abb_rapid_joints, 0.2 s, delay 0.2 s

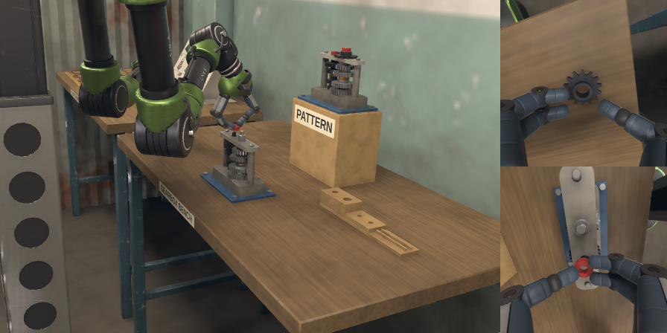R joints -52 10 111 -31 -93 -138, 411 103 154, 1 -1 -100, -100 0 -1, 10, tips 0 -14 127, 12 14 131, -12 14 131. L joints 52 2 101 -11 -64 -162, 352 595 40, 1 0 -100, 38 93 1, 34, tips 0 26 130, 12 -25 131, -12 -24 131. Torso joints 704. Base. Camera -190 -1169 529, 43 84 -32, 90 -44 3
T_ROB_R: MoveAbsJ [-51.6,9.7,111.5,-30.9,-92.8,-138.0], vmax, fine, tool0;
T_ROB_R: g_MoveTo 10.5;
T_ROB_R: Set_thumb [0.0,-13.7,127.2];
T_ROB_R: Set_index [11.5,13.7,130.7];
T_ROB_R: Set_middle [-11.5,13.9,130.7];
T_ROB_L: MoveAbsJ [51.7,1.7,101.5,-11.3,-64.3,-162.5], vmax, fine, tool0;
T_ROB_L: g_MoveTo 33.5;
T_ROB_L: Set_thumb [0.0,26.0,129.5];
T_ROB_L: Set_index [11.5,-25.0,130.6];
T_ROB_L: Set_middle [-11.5,-24.4,130.6];
Set_torso [704.0];
Set_base [0.0,0.0,0.0];

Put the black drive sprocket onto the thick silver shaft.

T_ROB_R: MoveAbsJ [-54.2,8.0,112.0,-35.8,-90.3,-136.1], vmax, fine, tool0;
T_ROB_R: g_MoveTo 0.0;
T_ROB_R: Set_thumb [0.0,-6.5,123.1];
T_ROB_R: Set_index [11.5,5.9,126.6];
T_ROB_R: Set_middle [-11.5,6.4,127.1];
T_ROB_L: MoveAbsJ [51.9,1.5,98.1,-11.5,-60.9,-161.9], vmax, fine, tool0;
T_ROB_L: Set_thumb [0.0,26.2,129.6];
T_ROB_L: Set_index [11.5,-24.9,131.2];
T_ROB_L: Set_middle [-11.5,-24.5,131.1];
